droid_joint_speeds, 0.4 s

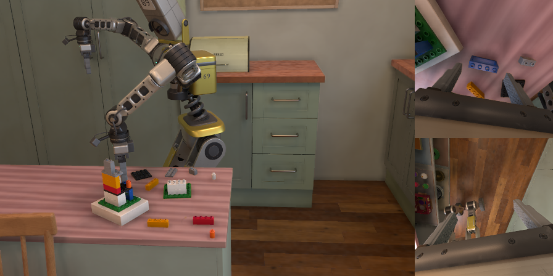R joints 137 63 -119 107 -67 98 -140, 389 -309 304, 0 0 -100, 0 -100 0, 110. L joints -32 118 -1 113 102 -50 22, 344 404 71, -1 0 -100, -8 -100 0, 82. Torso joints 385. Base. Camera 484 1821 725, -28 -89 -36, -95 31 -3

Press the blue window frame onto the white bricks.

[0.00, 0.00, 0.00, 0.00, 0.00, 0.00, 0.00, 0.00, -0.04, 0.01, 0.00, -0.01, 0.00, 0.04, -0.02, 0.25, 0.001, 0.000, 0.000, 0.000]
